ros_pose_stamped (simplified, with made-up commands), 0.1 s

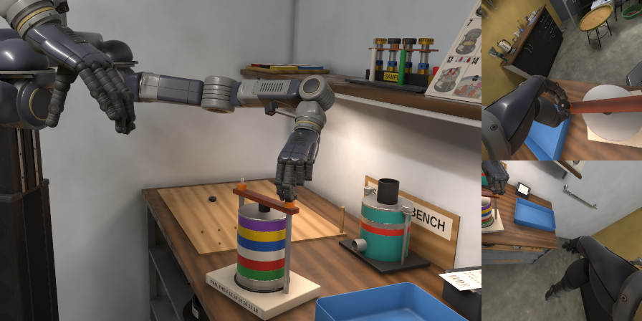R 340 -430 474, 0 0 -100, 100 0 0, 96, tips 15 -12 123, 21 106 124, 4 106 125, -13 107 122, -28 104 102. L 600 -51 270, 0 0 -100, 26 96 0, 19, tips 17 -30 124, 24 -63 125, 5 -65 125, -10 -43 56, -22 -42 51. Base. Camera 683 -1071 589, -18 95 -24, 98 19 2
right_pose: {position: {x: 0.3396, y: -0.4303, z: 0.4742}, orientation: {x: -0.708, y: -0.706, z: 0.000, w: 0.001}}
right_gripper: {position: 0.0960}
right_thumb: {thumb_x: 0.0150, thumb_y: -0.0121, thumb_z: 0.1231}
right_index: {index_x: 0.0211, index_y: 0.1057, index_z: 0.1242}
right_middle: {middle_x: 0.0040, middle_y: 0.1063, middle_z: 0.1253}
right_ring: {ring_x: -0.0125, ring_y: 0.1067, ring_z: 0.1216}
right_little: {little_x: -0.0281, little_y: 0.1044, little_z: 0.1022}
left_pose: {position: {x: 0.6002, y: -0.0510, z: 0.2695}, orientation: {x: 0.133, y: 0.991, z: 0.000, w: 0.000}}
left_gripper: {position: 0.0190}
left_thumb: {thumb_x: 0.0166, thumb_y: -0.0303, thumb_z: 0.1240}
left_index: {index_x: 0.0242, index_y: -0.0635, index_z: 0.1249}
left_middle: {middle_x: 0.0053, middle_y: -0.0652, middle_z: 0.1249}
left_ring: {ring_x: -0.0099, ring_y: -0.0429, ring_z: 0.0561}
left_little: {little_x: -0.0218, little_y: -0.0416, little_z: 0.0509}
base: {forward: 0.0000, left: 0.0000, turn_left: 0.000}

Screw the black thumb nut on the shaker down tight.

right_pose: {position: {x: 0.3396, y: -0.4311, z: 0.4739}, orientation: {x: -0.708, y: -0.706, z: 0.000, w: 0.001}}
right_thumb: {thumb_x: 0.0149, thumb_y: -0.0120, thumb_z: 0.1231}
left_pose: {position: {x: 0.6019, y: -0.0523, z: 0.2708}, orientation: {x: 0.103, y: 0.995, z: 0.001, w: 0.000}}
left_gripper: {position: 0.0055}
left_thumb: {thumb_x: 0.0166, thumb_y: -0.0353, thumb_z: 0.1220}
left_index: {index_x: 0.0242, index_y: -0.0615, index_z: 0.1239}
left_middle: {middle_x: 0.0053, middle_y: -0.0622, middle_z: 0.1239}
left_ring: {ring_x: -0.0100, ring_y: -0.0432, ring_z: 0.0560}
left_little: {little_x: -0.0211, little_y: -0.0407, little_z: 0.0516}
base: {forward: 0.0001, left: -0.0001, turn_left: 0.000}
